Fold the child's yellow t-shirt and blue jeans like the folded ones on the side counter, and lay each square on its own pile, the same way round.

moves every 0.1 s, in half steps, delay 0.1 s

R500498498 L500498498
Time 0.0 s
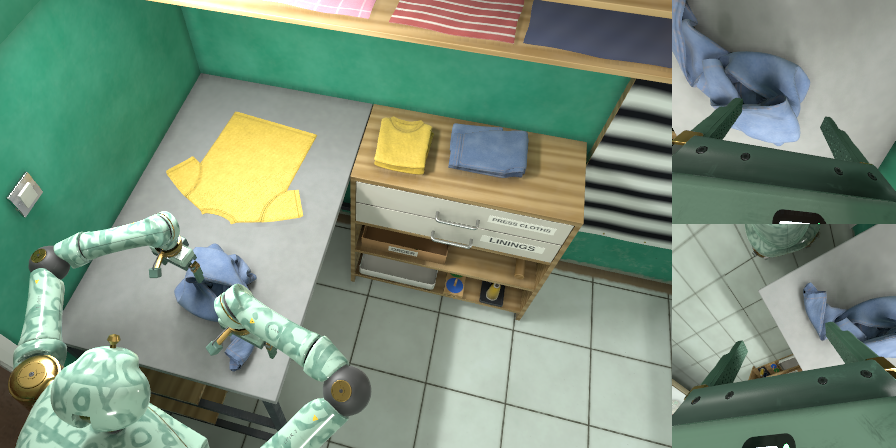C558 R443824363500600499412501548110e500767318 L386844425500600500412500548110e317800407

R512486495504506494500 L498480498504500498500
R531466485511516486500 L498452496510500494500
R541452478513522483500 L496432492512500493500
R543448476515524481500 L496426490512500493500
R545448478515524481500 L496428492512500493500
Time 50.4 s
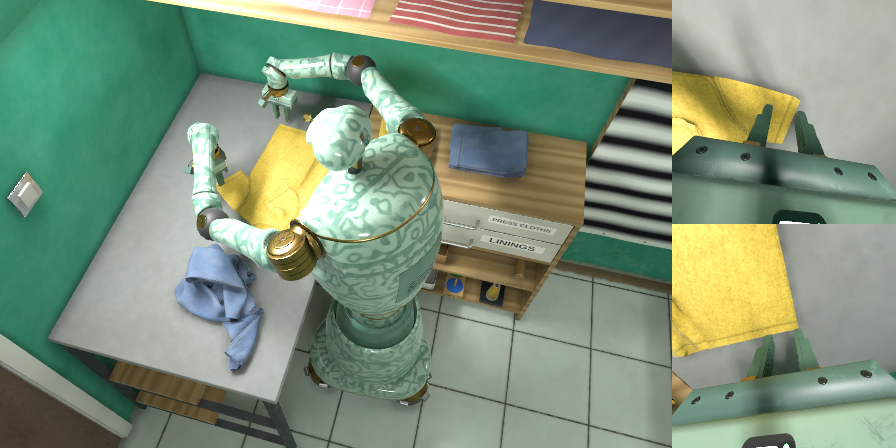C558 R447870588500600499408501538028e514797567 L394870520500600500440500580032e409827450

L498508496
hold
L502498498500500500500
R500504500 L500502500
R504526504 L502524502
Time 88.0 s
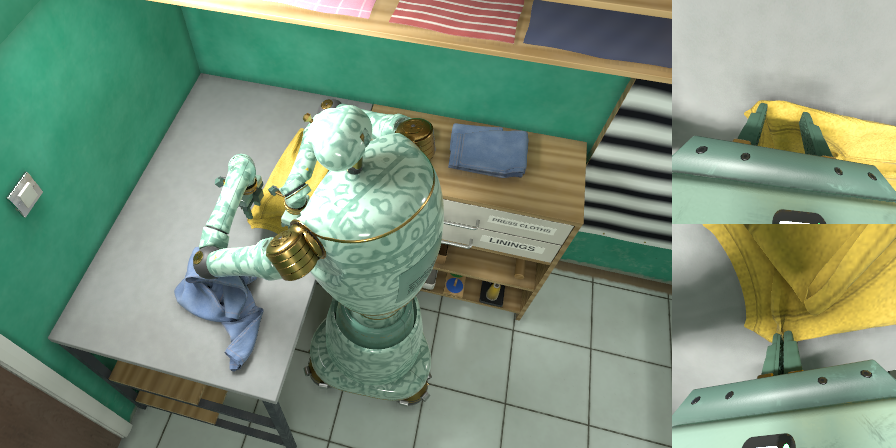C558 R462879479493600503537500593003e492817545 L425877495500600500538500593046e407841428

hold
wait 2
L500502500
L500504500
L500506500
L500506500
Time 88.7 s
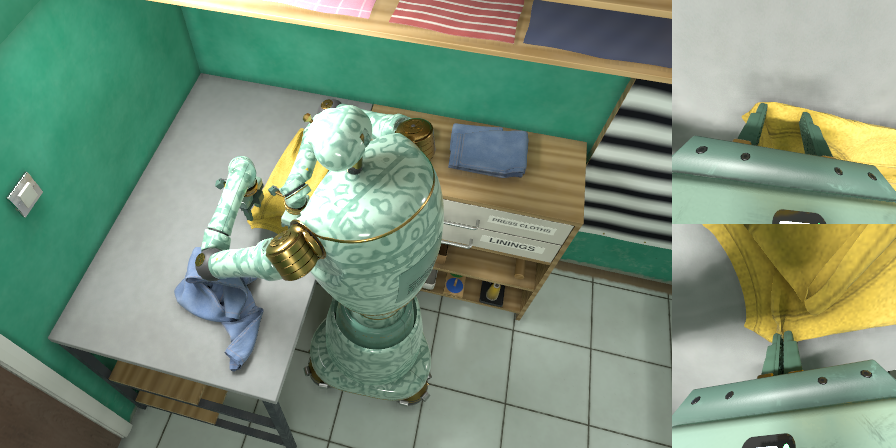C558 R462879479493600503537500593003e492817545 L425878495500600500538500593046e408842428

L500506500
hold
L500506500500500500495
hold
hold
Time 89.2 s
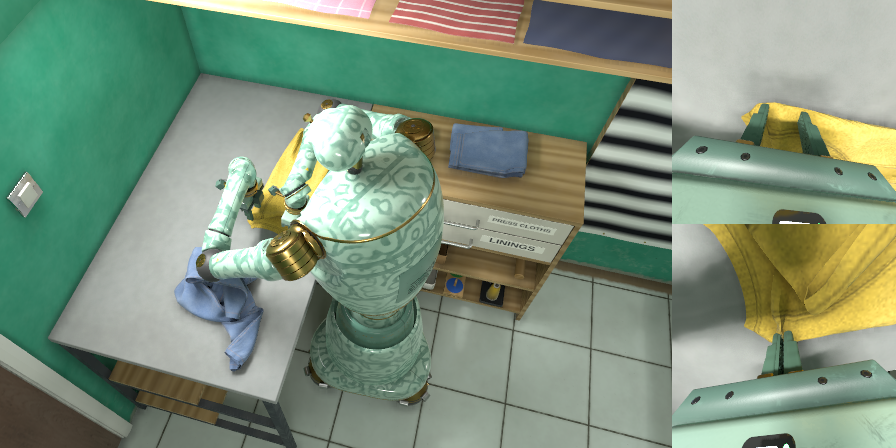C558 R462879479493600503537500593003e492817545 L425878495500600500538499593042e408842427

hold
L500506498498500500495
hold
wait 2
L500506498500500500495
hold
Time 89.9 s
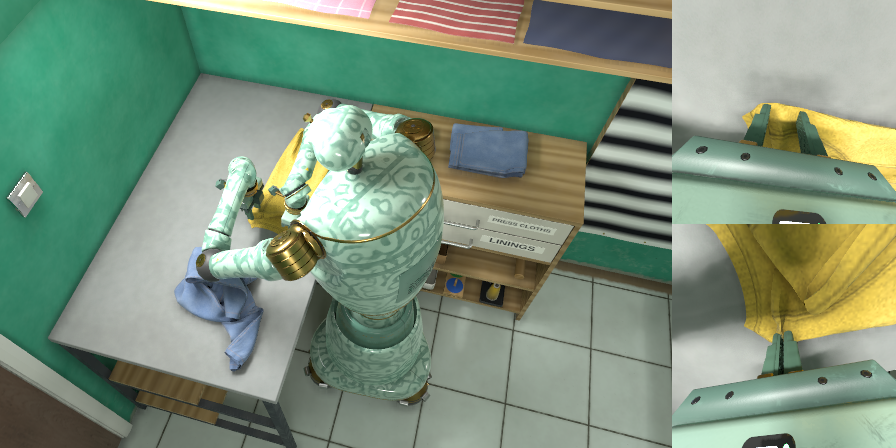C558 R462879479493600503537500593003e492817545 L425878495501600500538499593033e408842427

L500508498
hold
L500506498498500502494
hold
hold
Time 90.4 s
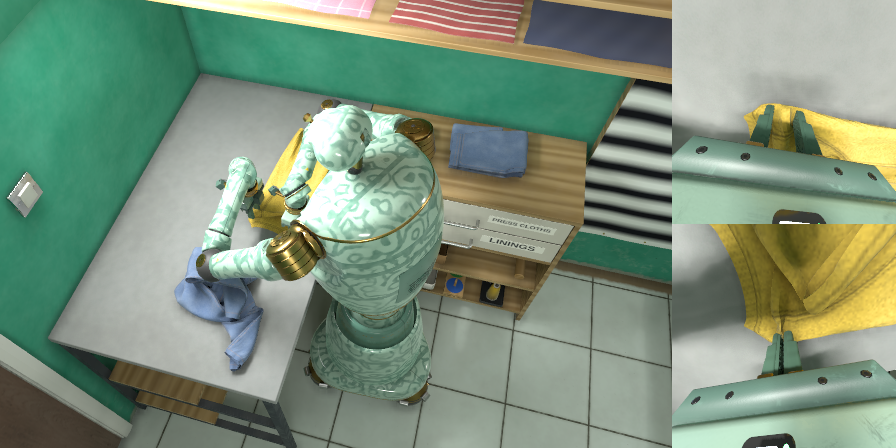C558 R462879479493600503537500593003e492817545 L426878495500600500538500593028e408842427

hold
L500506498498500500495
hold
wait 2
L498508498500500500495
hold
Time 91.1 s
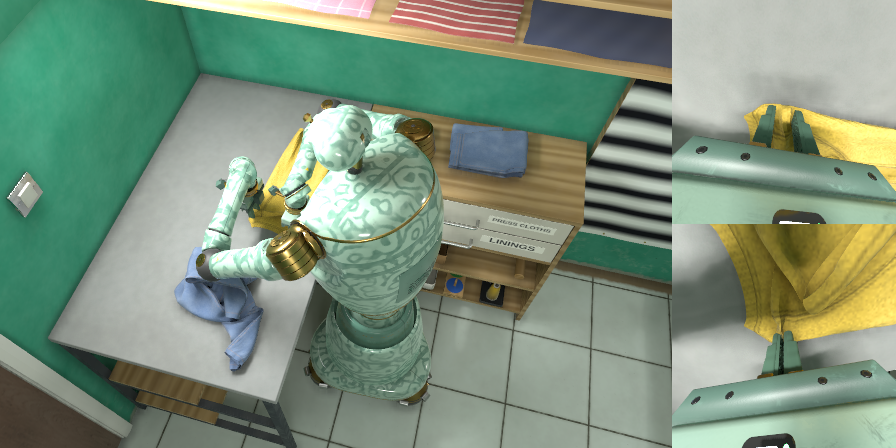C558 R462879479493600503537500593003e492817545 L426879495500600500538500593020e408842427

L500506498
hold
L500506498498502500494
hold
L498508498498500500500
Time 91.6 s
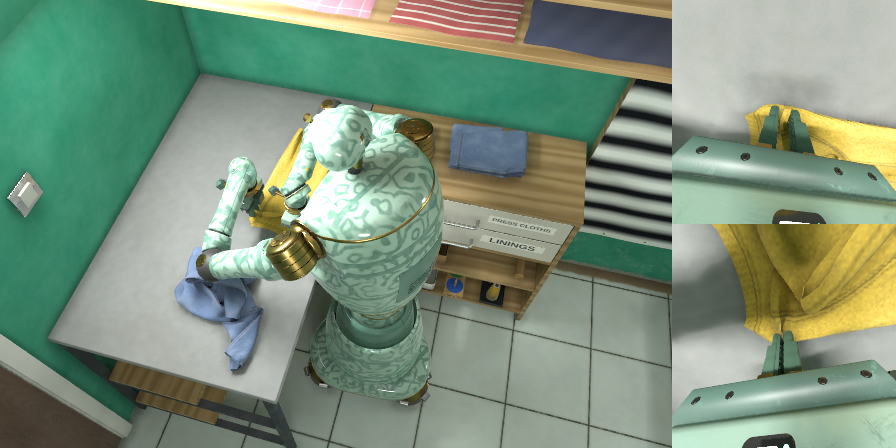C558 R462879479493600503537500593003e492817545 L426879495500600500538500592016e408842427

hold
L500506498498500500495
hold
hold
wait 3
L500508498500500500494
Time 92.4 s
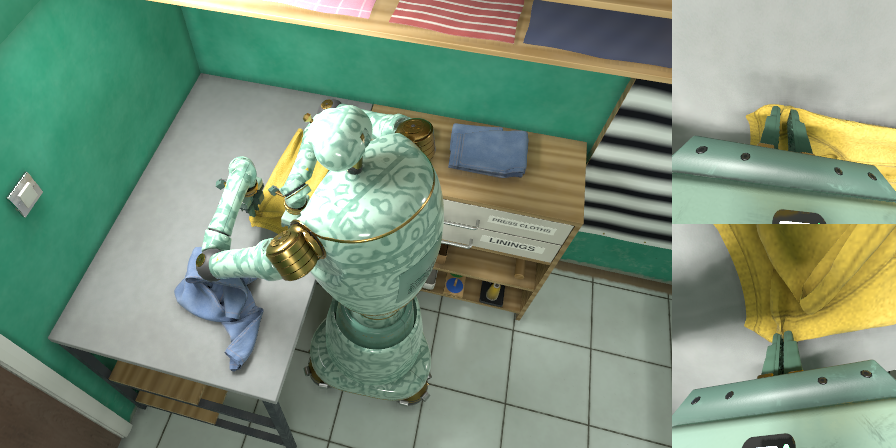C558 R462879479493600503537500593003e492817545 L426878495500600500538500592012e408842428

L500508498500500500494
L498506498
hold
hold
L500506498498500500490
hold
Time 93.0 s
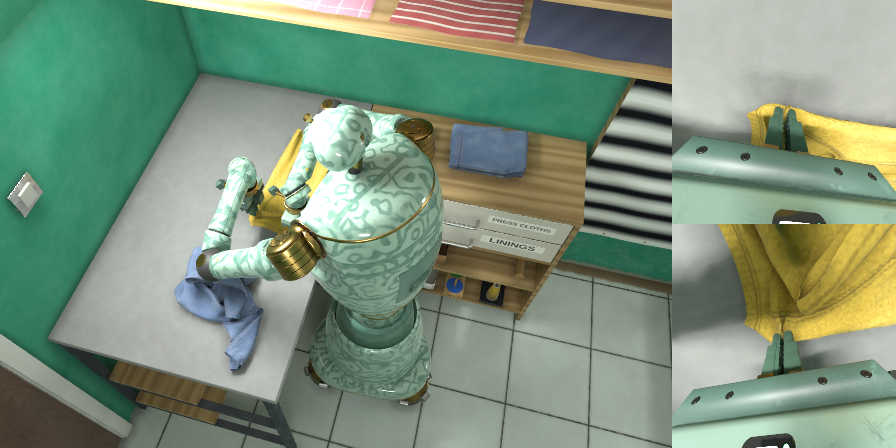C558 R462879479493600503537500593003e492817545 L426879495501600500538499593004e408842428

hold
hold
hold
R500500500500500500500
hold
hold
hold
R500500500
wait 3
R500500500500500500506
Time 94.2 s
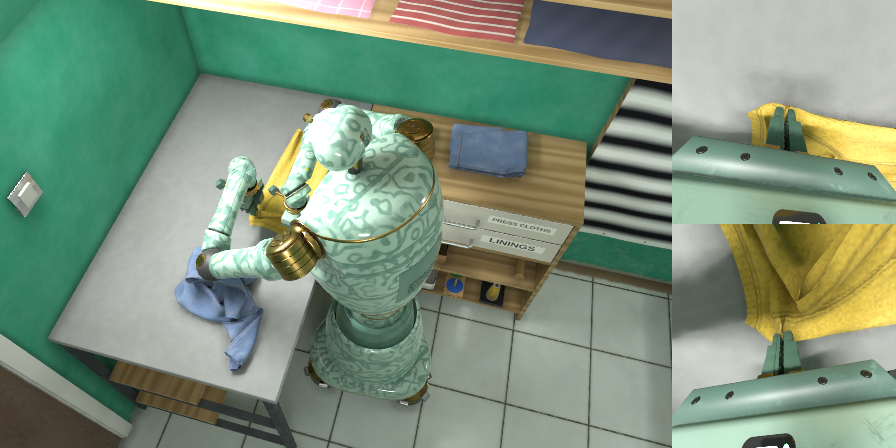C558 R462879479493600503537500593003e492817545 L426879495501600500538500592004e408842428

hold
hold
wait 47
R500500500500500500495
hold
hold
